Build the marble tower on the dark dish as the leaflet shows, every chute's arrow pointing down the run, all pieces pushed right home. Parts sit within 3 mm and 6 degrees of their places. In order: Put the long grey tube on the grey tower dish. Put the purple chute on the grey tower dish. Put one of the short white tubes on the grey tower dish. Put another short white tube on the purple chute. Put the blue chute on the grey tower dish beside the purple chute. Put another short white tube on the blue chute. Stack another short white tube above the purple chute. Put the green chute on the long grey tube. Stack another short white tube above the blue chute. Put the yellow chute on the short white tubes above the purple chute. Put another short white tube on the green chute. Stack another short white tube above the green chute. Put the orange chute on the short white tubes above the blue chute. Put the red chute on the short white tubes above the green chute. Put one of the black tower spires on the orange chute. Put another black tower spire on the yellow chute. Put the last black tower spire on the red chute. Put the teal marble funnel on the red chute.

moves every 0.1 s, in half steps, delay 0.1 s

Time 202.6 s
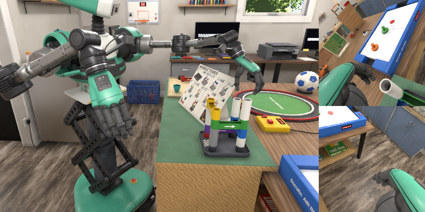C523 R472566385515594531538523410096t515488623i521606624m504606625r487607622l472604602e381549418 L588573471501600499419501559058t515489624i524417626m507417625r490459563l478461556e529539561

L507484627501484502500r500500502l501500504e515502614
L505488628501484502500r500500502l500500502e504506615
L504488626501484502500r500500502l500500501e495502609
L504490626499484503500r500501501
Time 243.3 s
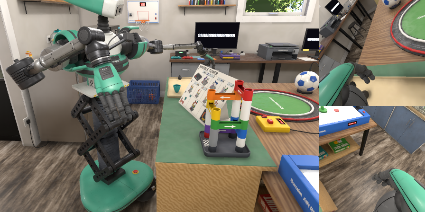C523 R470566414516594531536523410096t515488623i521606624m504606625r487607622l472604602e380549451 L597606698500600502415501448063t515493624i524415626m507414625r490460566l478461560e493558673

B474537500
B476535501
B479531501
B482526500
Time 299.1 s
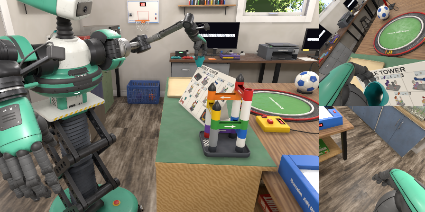C523 R446566336516594530535523409096t515488623i521606624m504606625r487607622l472604602e356550371 L559557565501600501426501432048t515486624i524424625m505422625r490457556l478458551e476542591

L532476381500530500500t502468492i498515497m500517495
L533478380500530500500t502470493i498514497m500516495
L532478378499530498500t502471494i498513498m501515496
L532478378499530498500t502472494i499512498
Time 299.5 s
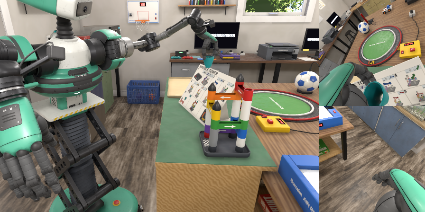C523 R446566336516594530535523409096t515488623i521606624m504606625r487607622l472604602e356550371 L566553538500600500413500451049t515487624i524424625m506422625r490457556l478458551e490538580

Re500500500 L533480380500530500500e554478433
L533480380500528500500t502473495m500514496
L531478379499530498500t502472494m499515495
L531482379499530498500t502469493i498514497m499516495
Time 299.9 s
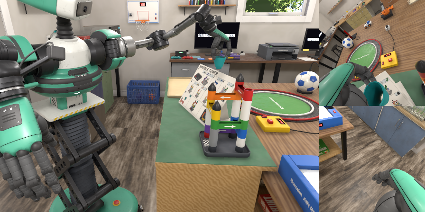C523 R446566336516594530535523409096t515488623i521606624m504606625r487607622l472604602e356550371 L573549511500600500404500471049t515487624i524424626m507422625r490457556l478458551e501534563

L533484380499530498500t502468493
L535486379499530498500t503465491i498516497m500518495e530478411
L535488379499530498500t503463490i498517496m500519494e524476405
L533488383499528498500e516478404
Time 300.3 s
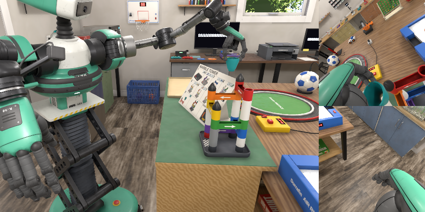C523 R446566336516594530535523409096t515488623i521606624m504606625r487607622l472604602e356549371 L580546484499600500400499494048t515486624i524424625m506422625r490457556l478458551e508529543

L529490388499528498500
L525490407498524497500t503464491i498516497
L520494429498518497500
L512496463t502466492i498515497m500518495
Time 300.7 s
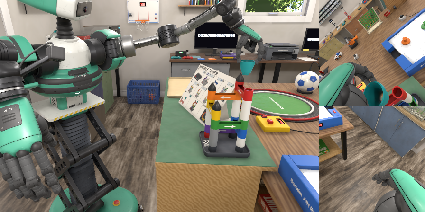C523 R446566336516594530535523409096t515488623i521606624m504606625r487607622l472604602e356550371 L586544461499600500401499513048t515487624i524424625m506422625r490457556l478458551e508526523

Lt502468492m500517495
Lt502469493i498514497
Lm500516495
hold
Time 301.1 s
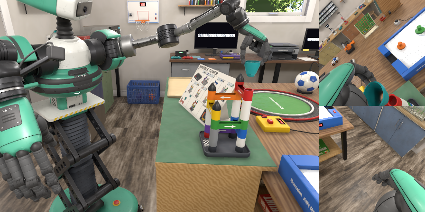C523 R446566336516594530535523409096t515488623i521606624m504606625r487607622l472604602e356550371 L587544458500600499401500515049t515487624i524424625m506422625r490457556l478458551e508525522

Lt502470493
L502510499
L503530498
L503546498500502500500t503468492m499517495
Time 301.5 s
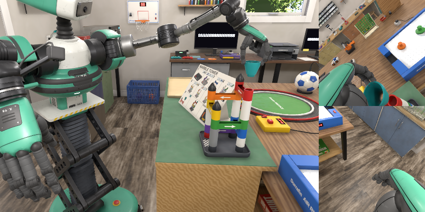C523 R446566336516594530535523409096t515488623i521606624m504606625r487607622l472604602e356550371 L587546458500600499401500515049t515487624i524424625m507422625r490457556l478458551e509527522

L502550499
L500544500
L500534500
L500524500
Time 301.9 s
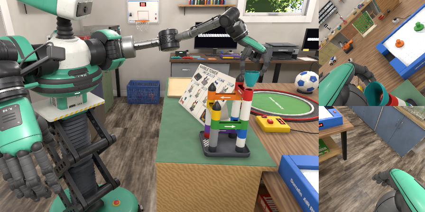C523 R446566336516594530535523409096t515488623i521606624m504606625r487607622l472604602e356550371 L588556458500600499401500516048t516487624i524424625m506422625r490457556l478458551e510532525

L499520498
L500516500
L501520502t502466492i498515497
L501520502t502465491m500517495
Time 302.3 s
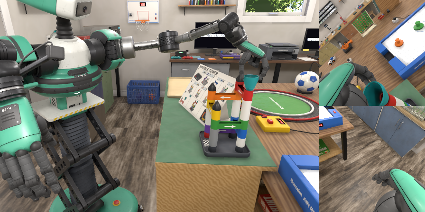C523 R446566336516594530535523409096t515488623i521606624m504606625r487607622l472604602e356550371 L587558458501600499401502516048t516487624i524424625m506423625r490457556l478458551e510533526

L503520501t502464491i498515497
Lm500518495
Li498516497
hold
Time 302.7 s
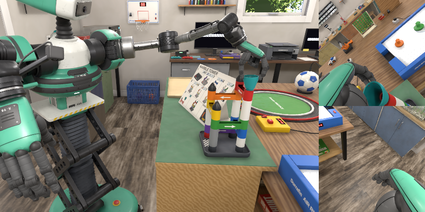C523 R446566336516594530535523409096t515488623i521606624m504606625r487607622l472604602e356550371 L587558458502600498401502516048t516487624i524425625m506423624r490457556l478458551e510533526

L503514501
L503506501
L503500501
L501496502e499488498
L497494502
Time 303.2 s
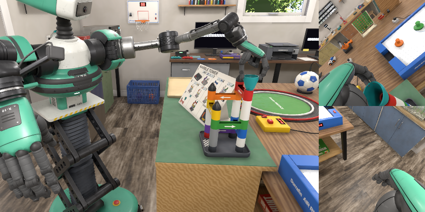C523 R446566336516594530535523409096t515488623i521606624m504606625r487607622l472604602e356550371 L588558458501600499401501516048t516487624i524424625m506423625r490457556l478458551e510532526

L495494503
Lt501465491i498516497m500518495
hold
hold
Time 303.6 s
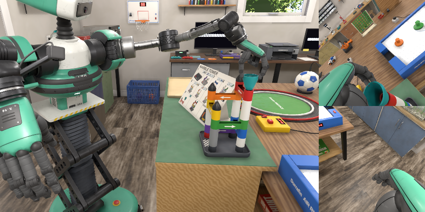C523 R446566336516594530535523409096t515488623i521606624m504606625r487607622l472604602e356550371 L587557458500600499401501516048t515487624i524424625m506422625r490457556l478458551e510531526

hold
L498502501t502467492i498515497m500517495
L498506501
L500508500
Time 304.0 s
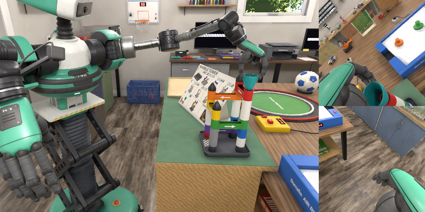C523 R446566336516594530535523409096t515488623i521606624m504606625r487607622l472604602e356550371 L587558458500600499401500516049t514487624i524424625m506422625r490457556l478458551e510532527

L500510500
L500512500
L500512500
L500510500
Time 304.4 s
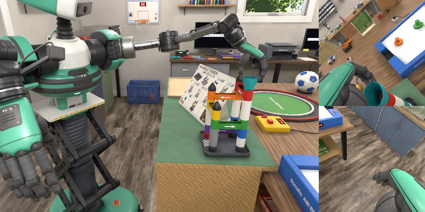C523 R446566336516594530535523409096t515488623i521606624m504606625r487607622l472604602e356550371 L587560458500600499401500516049t514487624i524424625m506422625r490457556l478458551e510533527

hold
hold
hold
Lt502476496i499511499m500513497
L501504502t500493500i500503500m500504500
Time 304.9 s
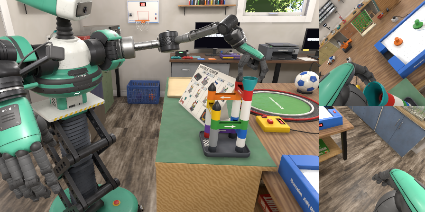C523 R446566336516594530535523409096t515488623i521606624m504606625r487607622l472604602e356550371 L587560458500600499401501516049t514487624i524424625m506422625r490457556l478458551e510533527

Lt500501500i500499500m500499500
L501502502t500501500i500499500m500499500
L501500502t500501500i500498500m500498500
L501496504t500502500i499498500m500498500
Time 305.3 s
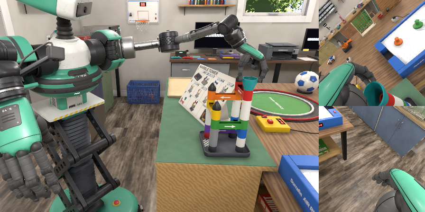C523 R446566336516594530535523409096t515488623i521606624m504606625r487607622l472604602e356550371 L587560458500600499401500516053t515489624i524422626m506420625r490457556l478458551e510533527

L502486511t500505500i499494500m500494500r500501502l500501501
L504476521t500509500i500489500m500489500r500502504l501502503
L511468543t500512500i500485500m500485500r500501503l501502506
L517468566t500510500i500487500r500501506
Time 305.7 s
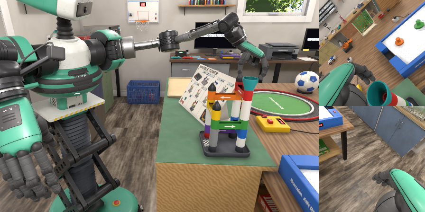C523 R446566336516594530535523409096t515488623i521606624m504606625r487607622l472604602e356550371 L588557461500600499401501516068t515496624i524413626m506412625r490459559l478460553e510532529

L523470586
L528476597501500502500r500501505l500500502
L526484593r500500502l500500502
L522490581r500500502
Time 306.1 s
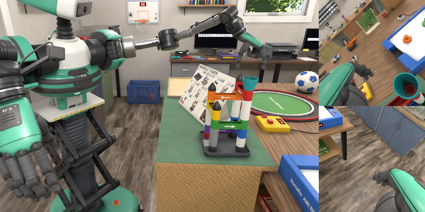C523 R446566336516594530535523409096t515488623i521606624m504606625r487607622l472604602e356550371 L593551480500600500401500516086t515504624i524403626m506403625r490460564l479460558e509531539

L516494561e495494529
L511496543
L505496523l500501501
hold
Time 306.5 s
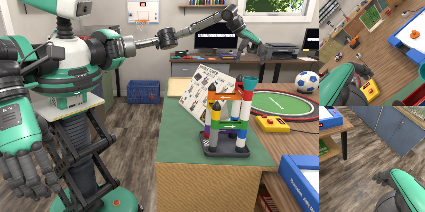C523 R446566336516594530535523409096t515488623i521606624m504606625r487607622l472604602e356550371 L597550492500600500401500516086t515504624i524403626m506403625r490460566l479460559e508531544

hold
hold
hold
hold
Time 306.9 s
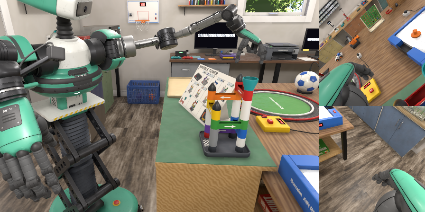C523 R446566336516594530535523409096t515488623i521606624m504606625r487607622l472604602e356550371 L597550492500600500401500516086t515504624i524403626m506403625r490460566l478461560e508531544

hold
hold
hold
hold
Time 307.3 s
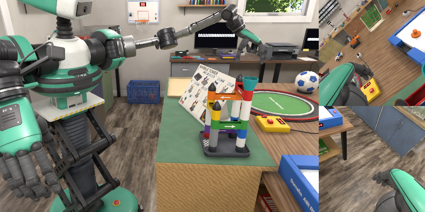C523 R446566336516594530535523409096t515488623i521606624m504606625r487607622l472604602e356550371 L597550493500600500401500516086t515504624i524403626m506403625r490460566l478461560e508531544

hold
hold
hold
hold
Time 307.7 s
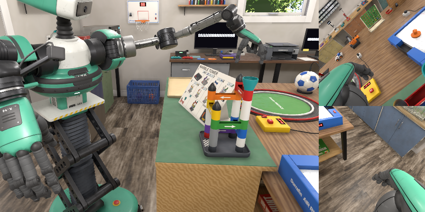C523 R446566336516594530535523409096t515488623i521606624m504606625r487607622l472604602e356550371 L597550492500600500401500516086t515504624i524403626m506403625r490460566l478461560e508531544

done
